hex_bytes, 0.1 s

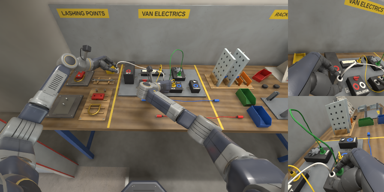R 124 529 580, 4 60 80, 100 -6 -1, 3, tips 14 34 124, 16 60 126, 6 44 64, -10 43 57, -22 41 52. L -157 415 564, 77 64 3, -1 5 -100, 4, tips 15 -33 124, 16 -60 125, 7 -44 64, -10 -42 57, -22 -41 51. Base. Head 0 49. Camera 612, 0 75 66, 100 0 0

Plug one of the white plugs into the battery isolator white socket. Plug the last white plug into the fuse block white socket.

7E77FE812800800800FFF800800800800800800800800800800800800800800800800800800800800800FFF800800800800800800800800800800800800800800800800800800800800
